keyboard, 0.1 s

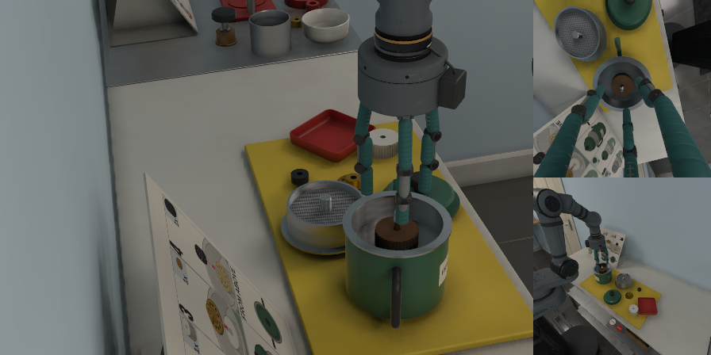R 124 645 902, 0 100 1, 87 0 50, 68. Base. Camera 815, -3 56 83, 100 6 0

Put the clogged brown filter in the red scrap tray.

-
